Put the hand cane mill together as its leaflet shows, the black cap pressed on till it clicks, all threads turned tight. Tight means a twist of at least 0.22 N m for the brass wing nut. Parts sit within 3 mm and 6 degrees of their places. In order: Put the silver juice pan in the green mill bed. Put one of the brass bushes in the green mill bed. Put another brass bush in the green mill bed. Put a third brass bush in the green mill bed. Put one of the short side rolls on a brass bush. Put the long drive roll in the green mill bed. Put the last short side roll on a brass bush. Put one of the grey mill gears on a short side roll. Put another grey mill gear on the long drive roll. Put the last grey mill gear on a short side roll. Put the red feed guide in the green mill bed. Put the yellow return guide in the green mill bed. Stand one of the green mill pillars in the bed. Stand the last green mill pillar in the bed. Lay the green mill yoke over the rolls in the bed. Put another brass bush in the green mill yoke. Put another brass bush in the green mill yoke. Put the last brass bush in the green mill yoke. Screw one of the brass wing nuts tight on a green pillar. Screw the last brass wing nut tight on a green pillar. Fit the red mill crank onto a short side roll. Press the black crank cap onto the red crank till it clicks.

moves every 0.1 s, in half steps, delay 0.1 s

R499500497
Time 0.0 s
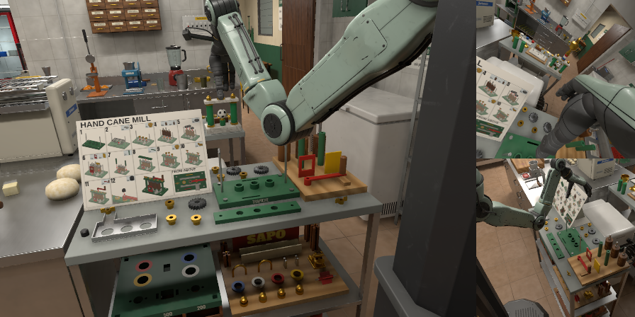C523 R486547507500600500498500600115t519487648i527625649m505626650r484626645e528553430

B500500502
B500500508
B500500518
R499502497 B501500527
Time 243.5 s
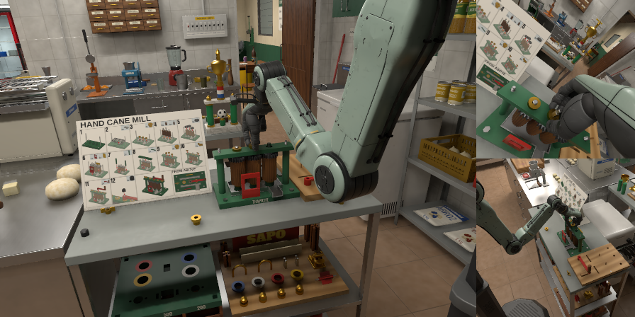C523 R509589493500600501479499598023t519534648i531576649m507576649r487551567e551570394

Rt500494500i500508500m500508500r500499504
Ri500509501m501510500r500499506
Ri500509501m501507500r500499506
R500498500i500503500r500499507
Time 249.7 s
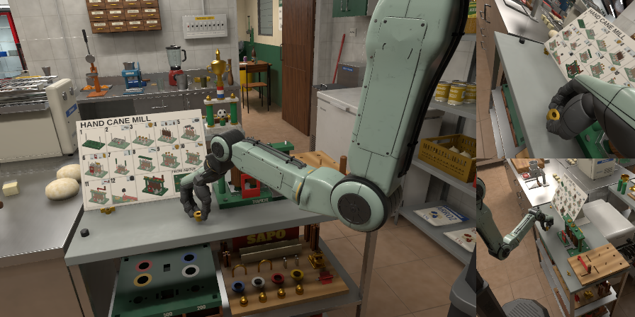C523 R467624451500600500426500568021t519535648i531575650m508575649r487549572e555573376

R576450525500526500500t502514497i498492498m500494498r500501497
R585446528500528500500t502516496i498491497m500493497r500501497
R587444529500528500500t502517495i498490497
R586444531501530498500m499493497r500502499
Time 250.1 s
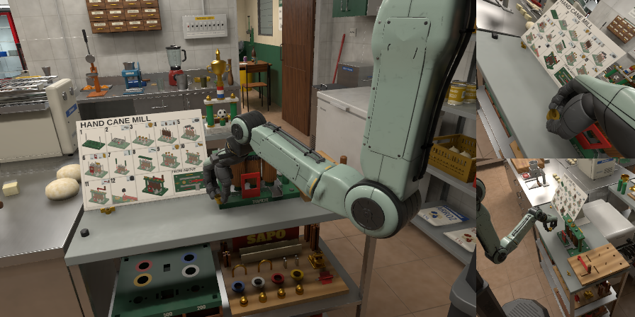C523 R485612457499600500442499581021t519535648i531575650m508575649r487550569e560574371

R588444532499530497500r500502499
R589444530499530497500
R585444533499530497500
R581442540501528498500
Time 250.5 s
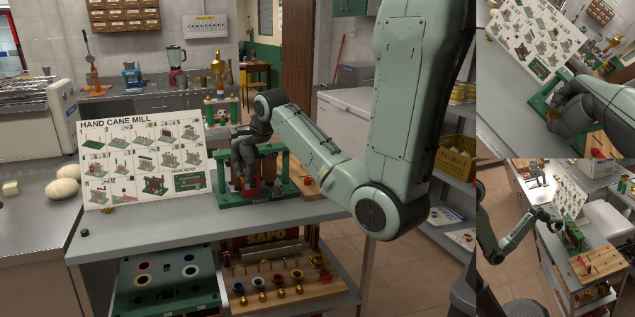C523 R504600464499600500462500592020t519535648i531575650m508575649r487552567e562574369

R573442554501524498500
R561444567499518497500
R543446582499512497500
R526450591501508498500
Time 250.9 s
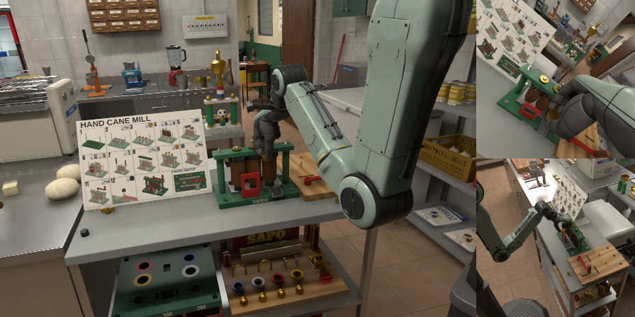C523 R519587476499600500477500597020t519535648i531575650m508575649r487552567e559574376

R515458587
R508466574
R504484549500500500500
R501502526
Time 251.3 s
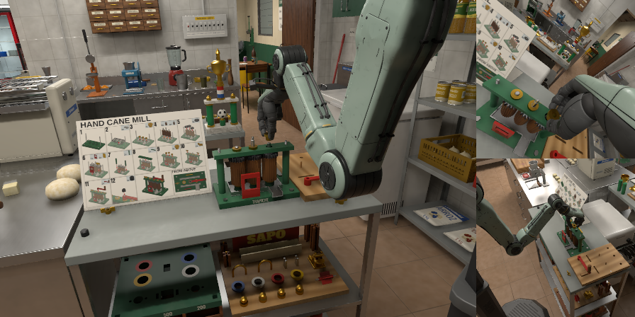C523 R522579494500600500479500598020t519535648i531575650m508575649r487552567e553570396

R501510510
R499510502
R498508499
hold
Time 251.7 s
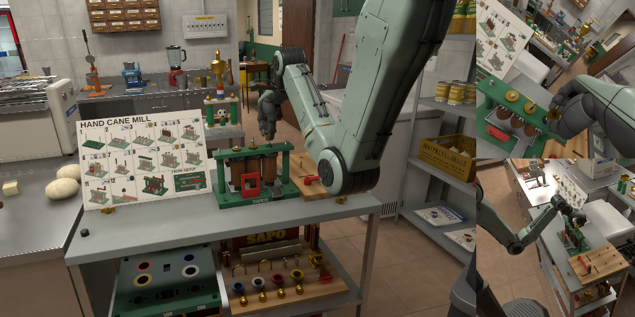C523 R522581496500600500479500598020t519535648i531575650m508575649r487552567e553570398

hold
hold
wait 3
R502502501
R502504501499500502500
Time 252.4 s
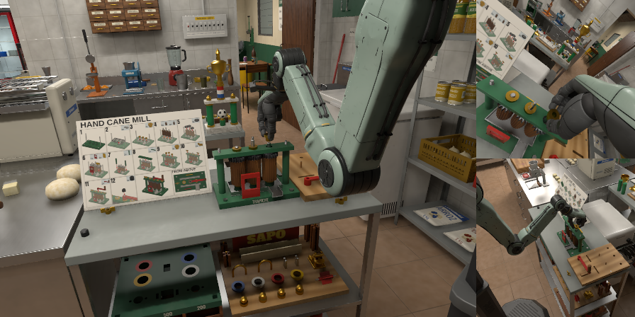C523 R522581496500600500479500598020t519535648i531575650m508575649r487552567e553570398

R501508498498500503500
R501510498
R500510500
R500508500
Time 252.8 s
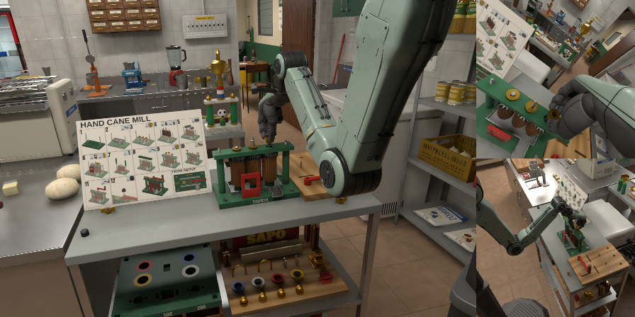C523 R522583496498600499479501598020t519535648i531575650m508575649r487552567e554570397

R500508500
R500508500
R500508500
R500510500
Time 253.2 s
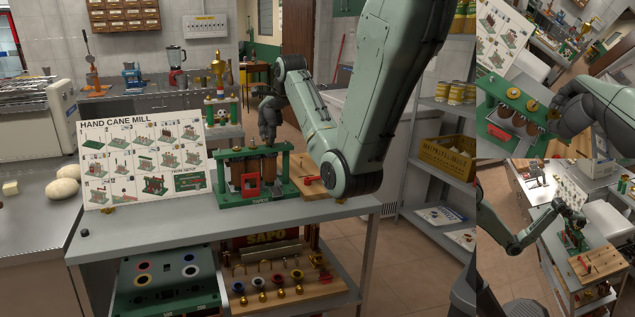C523 R522585496498600499479500598020t519535648i531575650m508575649r487552567e554570396

R500510500
R500510500
R500508500
R500508500
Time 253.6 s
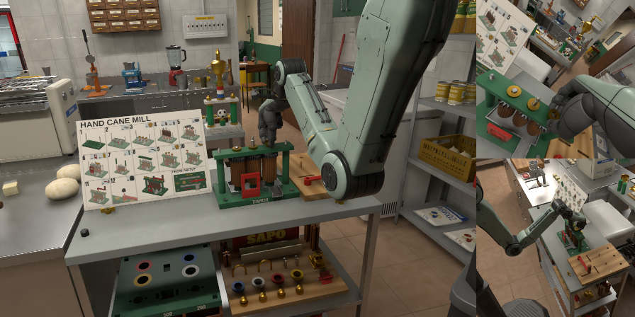C523 R522588496498600499479501598020t519535648i531575650m508575649r487552567e554570395

R500506500
hold
Rm500494498
hold
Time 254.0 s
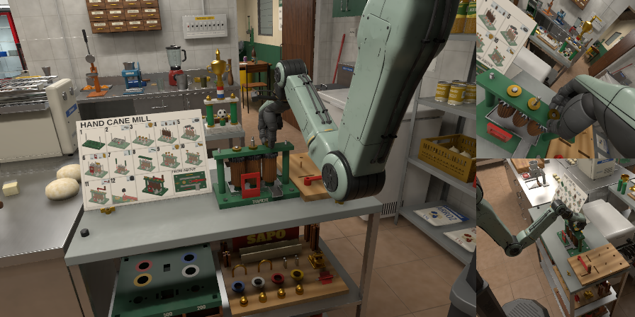C523 R522588496498600499479500598020t519535648i531574650m508575649r487552567e554571395

hold
hold
hold
R500504500
Rt501508498i499495498m500497499
